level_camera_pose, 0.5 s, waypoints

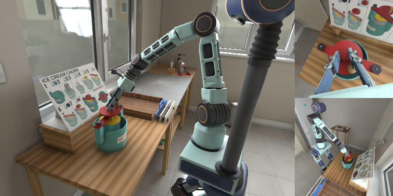R -181 440 885, -54 83 -14, -25 0 97, 28. Base. Camera 687, 2 40 92, 100 -4 0
R455610471446583486475500597028 B500500500

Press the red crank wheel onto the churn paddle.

R455615471447584486475500597020
